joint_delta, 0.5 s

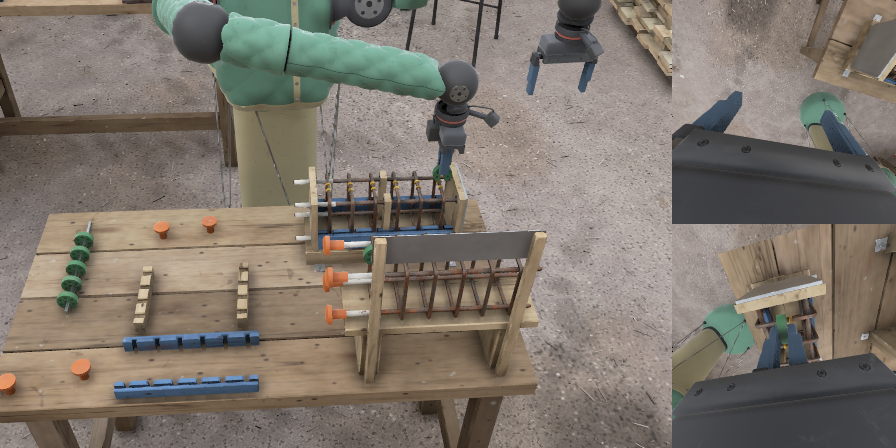R joints 111 -5 -103 84 -68 78 -3, 668 334 217, 0 0 -100, 100 -5 0, 11. L joints 12 106 1 114 109 -95 23, 555 606 329, 0 0 -100, 0 -100 0, 110. Torso joints 607. Base. Camera 1837 -66 1154, -73 10 -68, 13 99 2

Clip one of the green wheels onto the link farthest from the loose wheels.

R489501491505490489503489 B500500500
